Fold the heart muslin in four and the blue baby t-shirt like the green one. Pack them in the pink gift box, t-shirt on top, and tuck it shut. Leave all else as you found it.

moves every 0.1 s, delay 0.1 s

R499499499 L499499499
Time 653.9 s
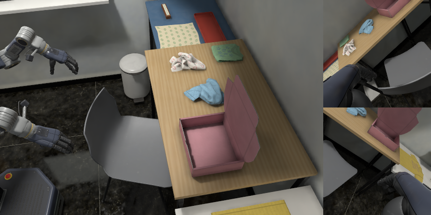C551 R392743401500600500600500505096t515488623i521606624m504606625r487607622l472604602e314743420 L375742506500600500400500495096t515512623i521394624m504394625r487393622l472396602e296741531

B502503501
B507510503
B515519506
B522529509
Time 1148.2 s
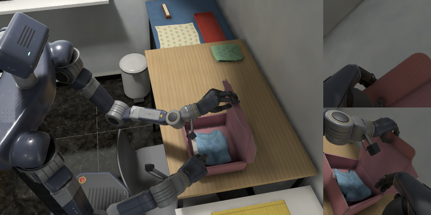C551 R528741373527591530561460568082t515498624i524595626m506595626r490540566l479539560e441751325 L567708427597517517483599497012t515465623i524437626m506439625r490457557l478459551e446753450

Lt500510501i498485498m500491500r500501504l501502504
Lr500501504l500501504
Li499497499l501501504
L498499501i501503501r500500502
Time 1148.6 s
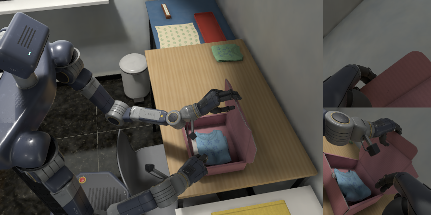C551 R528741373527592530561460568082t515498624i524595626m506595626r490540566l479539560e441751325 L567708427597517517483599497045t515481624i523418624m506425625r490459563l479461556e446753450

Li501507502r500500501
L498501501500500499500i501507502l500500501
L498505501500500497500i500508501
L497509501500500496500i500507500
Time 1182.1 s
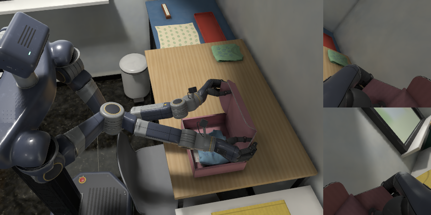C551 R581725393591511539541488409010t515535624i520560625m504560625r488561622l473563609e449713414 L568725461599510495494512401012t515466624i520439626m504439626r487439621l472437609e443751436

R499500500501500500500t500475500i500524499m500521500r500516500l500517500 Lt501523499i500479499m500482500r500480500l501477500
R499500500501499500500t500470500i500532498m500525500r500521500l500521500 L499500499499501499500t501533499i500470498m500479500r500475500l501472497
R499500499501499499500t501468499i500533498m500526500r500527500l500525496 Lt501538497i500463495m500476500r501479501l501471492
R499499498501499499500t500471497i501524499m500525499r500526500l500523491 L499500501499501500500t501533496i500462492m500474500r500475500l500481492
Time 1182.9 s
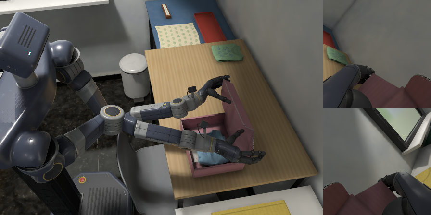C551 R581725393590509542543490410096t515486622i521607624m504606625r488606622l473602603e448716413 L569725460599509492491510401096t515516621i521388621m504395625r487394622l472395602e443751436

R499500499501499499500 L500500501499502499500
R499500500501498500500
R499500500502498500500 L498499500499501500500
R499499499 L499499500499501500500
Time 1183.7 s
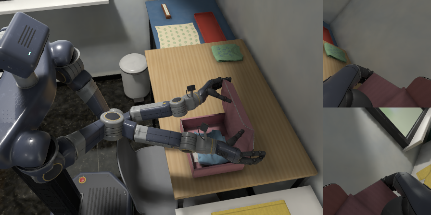C551 R581726394589507545546493411096t515487623i521606624m504606625r488607622l472605602e448722410 L569726460599507488488507401096t515512623i521394624m504394625r488393622l472395602e442752437

hold
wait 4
R499499493499497498500 L498502502501503500500
R498500490499494498500 L496503505501506500500
R495500488499493499500 L493503504501508500500
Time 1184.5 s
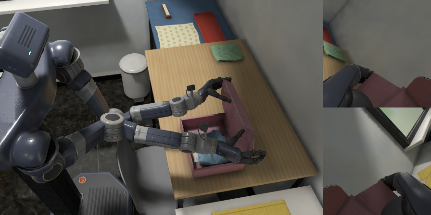C551 R581725393588507547547492412096t515487623i521606624m504606625r488607622l472605602e448726408 L569726461599507487486508401096t515512623i521394624m504394625r488393622l472395602e442752438

R490500496500491500500 L489499500501509500500
R488502502500491500500 L489498498500508500500
R489502506500492500500 L491498497500507499500
R491500506500494500500 L493499496500505499500
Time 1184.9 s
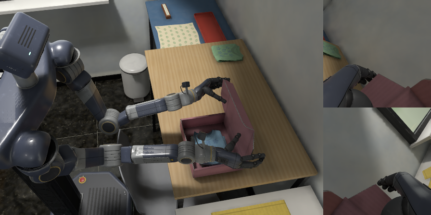C551 R578727391582507557557491418096t515488623i521606624m504606625r488607622l472605602e446747389 L566727461596507475474508404096t515512623i521394624m504394625r488393622l472395602e438756440

R492500505 L493499495500503500500
R492499503 L492499494
R490498503500499500500 L491499494
R489498503 L491499494i501501500
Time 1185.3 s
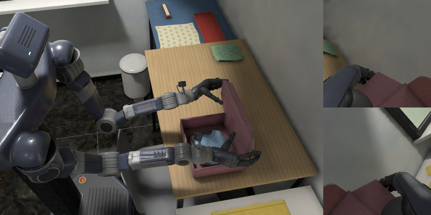C551 R575727393579507561561492422096t515488623i521606624m504606625r488607622l472605602e444751384 L563727459595507470469509405096t515512623i521393624m504394625r488393622l472395602e435758442

R490499503 L492499493
R493499503i500498501 L495499495i501503501
hold
Ri500497501 Li500504502
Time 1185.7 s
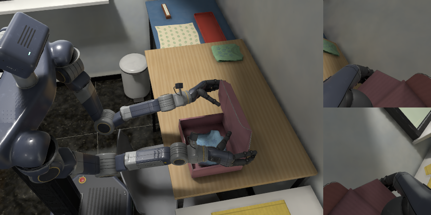C551 R571727394578507562562492422096t515488623i521608623m504606625r488607622l472605602e441753384 L560727457595507470469508405096t515512623i521392623m504394625r488393622l472395602e432759442

Ri501496501 Li500505502
hold
Ri501496501 Li500506502
R498499502 L498498497
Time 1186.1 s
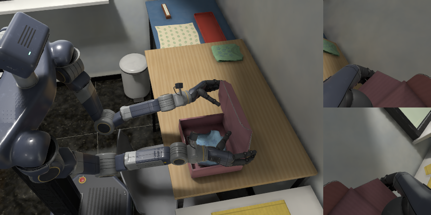C551 R571727394578507562562492422096t515488623i521607624m504606625r488607622l472605602e441753384 L560727457595507470469508405096t515512623i521393624m504394625r488393622l472395602e432759442

R495499504e498502499 L496499494
R492499506 L494499491
R491499507499499499500 L493498490500502500500
R491498508499498499500i500496501 L493499490
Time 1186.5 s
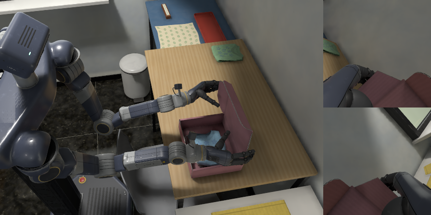C551 R570727395579507561562492422096t515488623i521607623m504606625r488607622l472605602e440754384 L559727455595507470470508405096t515512623i521394624m504394625r488393622l472395602e431759441

R494498506i500495502 L496499492i500505501
R497499504500499500500i500492503
Ri500490503
Ri500489503 Li500506502
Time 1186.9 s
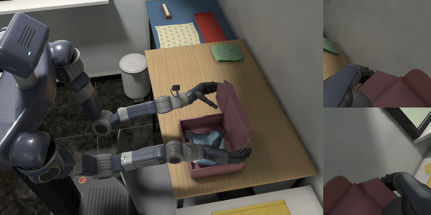C551 R567727396578507563563492423096t515488623i521607623m504606625r488607622l472605602e438755384 L557727453595507469468508406096t515512623i521394624m504394625r488393622l472395602e430760441

Ri500490502 Li500509503
Ri500491502 Li500511503
R498499504i500491502 L499499496501501500500i500511503
R496499506500498500500 L497499491501502500500i500510502
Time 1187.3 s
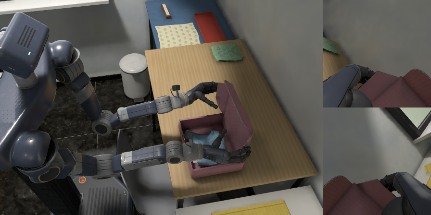C551 R567727396578507563563492423096t515488623i521599625m504606625r488607622l472605602e438755383 L557727453595507469468508406096t515512623i521397625m504394625r488393622l472395602e430760441

R493499509500497500500 L496499488500503499500i500509502
R492500510499496500500 L496499487500505499500i500509502
R493500510499496500500 L496499488500505500500i499508502
Ri500493502 Li499507502
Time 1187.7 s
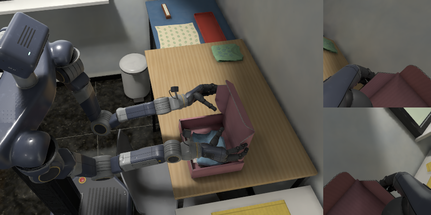C551 R565727399575507565566492425096t515488623i521597626m504606625r488607622l472605602e437756382 L556727449593506465465509407096t515512623i521403626m504394625r488393622l472395602e428761442

Ri500492502 Li500506501
Ri500493501
L500500497i500504501
Li500504501
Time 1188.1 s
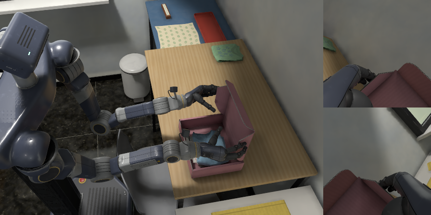C551 R564727400575507566567492426096t515488623i521598626m504606625r488607622l472605602e436757381 L555727448593507463463508407096t515512623i521403626m504394625r488393622l472395602e428761442

hold
Li500505501
Li500504500
Li500503500
hold
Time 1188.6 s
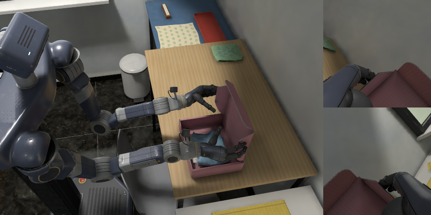C551 R564727400574507566567492426096t515488623i521598626m504606625r488607622l472605602e436757381 L555727448593507463463508408096t515512623i521401626m504394625r488393622l472395602e428761442

Li500505501
hold
Li500506502
Li500507502
Ri499494501 Li500508502
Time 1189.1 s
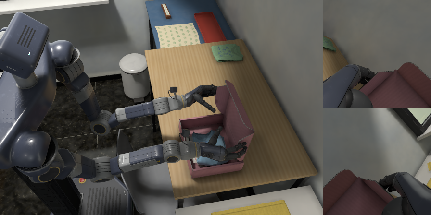C551 R564727400574507566567492426096t515488623i521598626m504606625r488607622l472605602e436757381 L555727448593507463463508408096t515512623i521400626m504394625r488393622l472395602e428761442

hold
hold
hold
hold
Li500506501
hold
Li499505501
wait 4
Li500505501
hold
Ri500494502
Li501505501
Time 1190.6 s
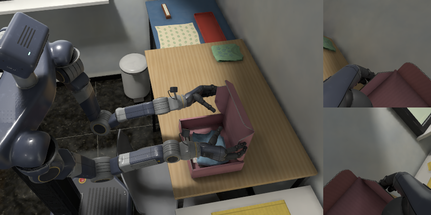C551 R564727400574507566567492426096t515488623i520598626m504606625r488607622l472605602e436757381 L555727448593507463463508408096t515512623i520401626m504394625r488393622l472395602e428761442

hold
hold
Ri500494501
Ri500495500
Ri500497500 Li500506501
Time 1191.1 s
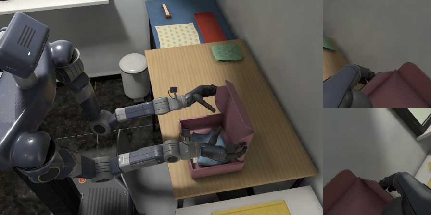C551 R564727400574507566567492426096t515488623i521598627m504606625r488607622l472605602e436757381 L555727448593507463463508408096t515512623i521401626m504394625r488393622l472395602e428761442

hold
Ri500495501
hold
Ri500494502 Lt503502500m500498500r500497499l499499499
Ri500493502 Lt501506498i500500499m500484496r498483493l496494496
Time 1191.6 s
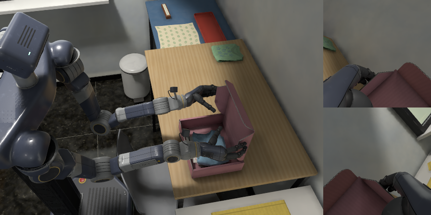C551 R564727400574507566567492426096t515488623i521599626m504606625r488607622l472605602e436757381 L555727448593507463463508408096t515512623i521402626m504394625r488393622l472395602e428761442

Ri500494501 Lt500505498i500497498m500482494r497483492l496495497
Lm500482493r497483491l496495497
Li500503500m500484492r498484489l497495496
Li500509502m500488494r498487491l498495496
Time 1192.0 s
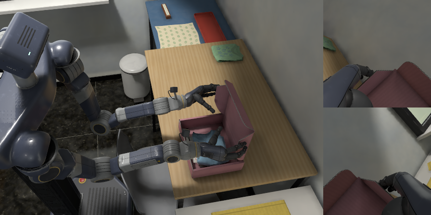C551 R564727400574507566567492426096t515487623i521598626m504606625r488607622l472605602e436757381 L555727448593507463463508408096t516518621i521396623m504376620r485375614l468391600e428761442

Li500510504m500491496r499490493l498495496
Ri500494501 Li501508503m500494497l498495496
Li501508503m500495498l498495496
Ri500493502 Li501511503m501495497l499495495
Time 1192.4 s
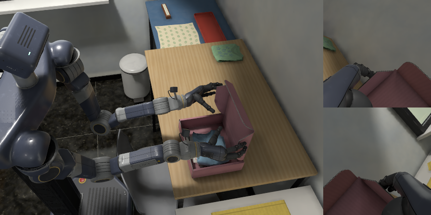C551 R564727400574507566567492426096t515487623i521598626m504606625r488607622l472605602e436757381 L555727448593507463463508408096t516518621i521399625m504362613r483360603l466386596e428761442

Ri500494501 Li501512502m501495497r500500499l499496495
Li500509501m500495497r500499499l499496495
Li500501500r500500499l498496495
Ri499494501 Li499498498m500498499r500501500
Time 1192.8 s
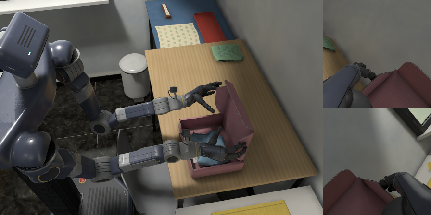C551 R564727400574507566567492426096t515487623i521597626m504606625r488607622l472605602e436757381 L555727448593507463463508407096t516518621i522404627m504355610r483360603l465383593e428761442

Li499496498l498496495
Rt502501501i499494502m500502500r500503499l500501499 Li499496498l499496495
Rt500495498i501503500m500516496r498517493l497506496 Li499501500l499496495
Ri501504499m501518494r497517493l495505497 Li500507502
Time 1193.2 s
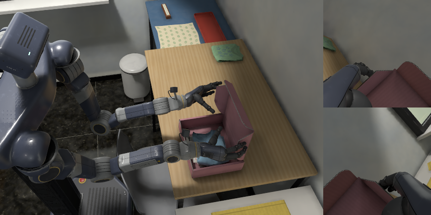C551 R564727400574507566567492426096t516487623i520597626m504606625r487607622l472604602e436757381 L555727448593507463463508408096t516518621i520396623m504353608r483361603l464381590e428761442

Rt499495498i502505498m501518493r497517491 Li501511504
Ri502506497m501516492r498516489l497505496 Li502509503
Ri501501499m500512494r499515489l498505496 Li502510503
Ri500492502m500509496r499510492l499505496 Li501512503
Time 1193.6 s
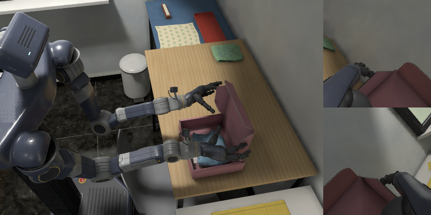C551 R564727400574508567567492426096t515482621i522606624m504629618r484630611l467610599e436757381 L556727448593507463463508408096t516518621i521400625m504353608r483361603l464380589e428761442

Ri499486504m500506498l499505496 Li501511502
Ri499488504m500505498l499505496 Li500508501
Rm500506497l498504496 Li499498499
Rm500506496l498504495 Li498493497
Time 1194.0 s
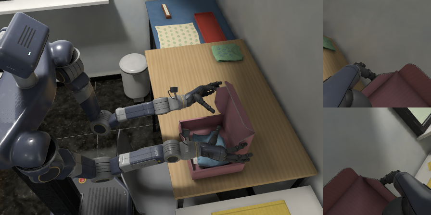C551 R564727400574507566567492426096t515482621i521602625m504640613r483639603l466615594e436757381 L556727448593507463463508408096t515518621i522406627m504353608r483361603l464380589e428761442

Rm500505496l498504495 Li497492497
Ri500494501m500503498 Li497494497
Rl499504495 Li499500499
Rl499504495 Li501507502
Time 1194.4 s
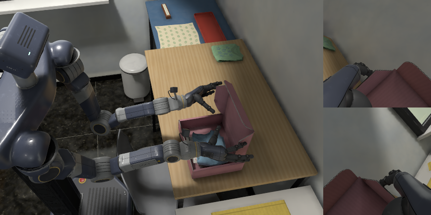C551 R564727400574507567567491426096t515481621i521599626m504646608r483640603l465617592e436757381 L556727448593507463462509408096t515518621i519395623m504353608r483361603l464380589e428761442

Li504510504
Rl498504495 Li506508504
Li506508503
Li504510503
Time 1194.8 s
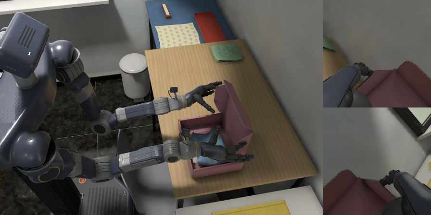C551 R564727400574507567567491426096t515481621i521599626m504647608r483640603l464619590e436757381 L556727448593507463463508408096t516518621i522398625m504353608r483361603l464380589e428761442

Li500513503
Li496514502
Li492509501
Li491503499
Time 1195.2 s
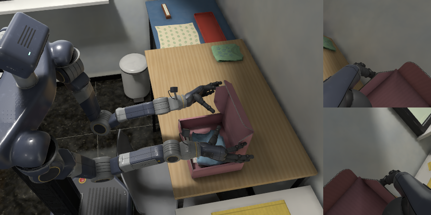C551 R564727400574507566567491426096t515481621i521600625m504647608r483640603l463620589e436757381 L556727448593507463463508408096t516518621i524404627m504353608r483361603l464380589e428761442

Li492498498
Li495495497
Li502497498
Li509500500
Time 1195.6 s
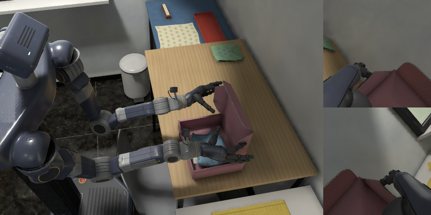C551 R564727400574507566567492426096t515481621i521600625m504647608r483640603l463620589e436757381 L556727448593507463463509408096t515518621i514399624m504353608r483361603l464379589e428761442

Li509505503
Li509508504
Li508508503
Li504509503
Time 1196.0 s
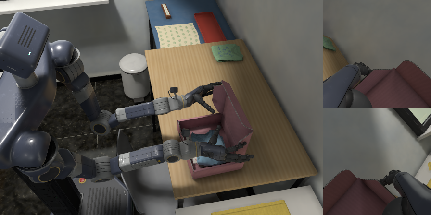C551 R564727400574507567567492426096t515481621i521599626m504647608r483640603l463620589e436757381 L556727448593507463463508408096t516518621i524398625m504353608r483361603l464379589e428761442

Li498511503
Li491512502
Li491507501
Li491499498
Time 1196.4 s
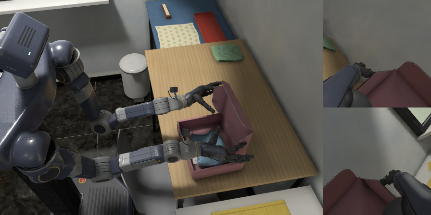C551 R564727400574507566567492426096t515481621i521600625m504647608r483640603l463620589e436757381 L556727448593507463463508408096t516518621i524403627m504353608r483361603l464379588e428761442

Li492494497
Li495493496
Li502495498
Li510501500
